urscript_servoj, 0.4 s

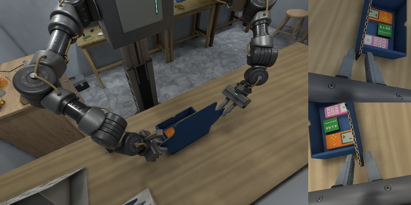R joints 78 35 -107 75 -41 23 45, 586 -192 159, 0 57 -82, 100 0 0, 22. L joints 78 31 -112 74 -29 27 51, 585 139 155, -1 -67 -74, -100 1 1, 22. Torso joints 873. Base. Camera 834 -292 762, -61 24 -76, 48 87 -11
servoj([1.3644, 0.6090, -1.8677, 1.3064, -0.7106, 0.3954, 0.7869]) # right
rq_move(204) # right
servoj([1.3534, 0.5428, -1.9514, 1.2896, -0.5054, 0.4696, 0.8873]) # left
rq_move(204) # left
set_torso([0.873])
set_base([0.000, 0.000, 0.0000])

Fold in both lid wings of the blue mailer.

servoj([1.3546, 0.5969, -1.8666, 1.2928, -0.7054, 0.3927, 0.7861]) # right
rq_move(255) # right
servoj([1.3429, 0.5340, -1.9501, 1.2797, -0.4975, 0.4614, 0.8821]) # left
rq_move(255) # left
set_base([0.000, 0.000, 0.0001])
